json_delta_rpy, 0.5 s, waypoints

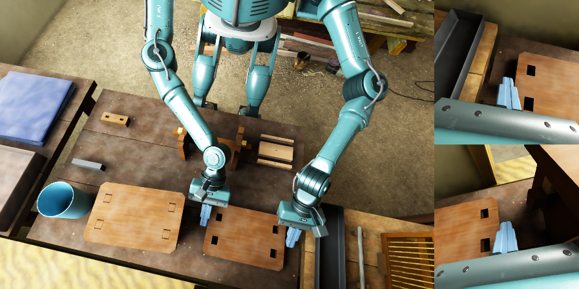R 701 29 722, 75 -2 -66, 0 -100 3, 0. L 706 283 722, 66 3 -75, 1 -100 -3, 0. Base. Camera 745 57 1397, -40 -6 -92, -20 98 3

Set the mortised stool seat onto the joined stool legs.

{"right": {"position": {"x": 1.2, "y": 13.5, "z": -2.6}}, "left": {"position": {"x": 0.4, "y": -15.6, "z": -0.8}}}
